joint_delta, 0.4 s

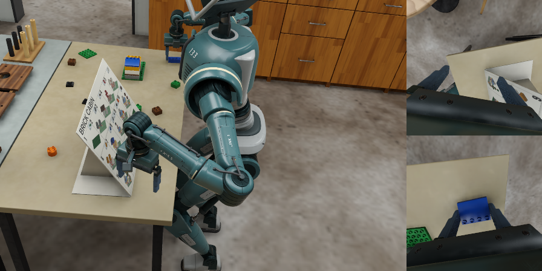R joints 110 121 -121 117 -106 82 81, 214 -526 781, 1 0 -100, -99 -14 -1, 63. L joints -48 68 60 134 86 -108 92, 249 419 898, -1 0 -100, 92 -40 -1, 110. Torso joints 318. Base. Camera 117 1258 1802, -4 -76 -64, -99 -3 10

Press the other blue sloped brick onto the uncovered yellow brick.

R528417565535561589611490 L500501501500501499500500 B500500500
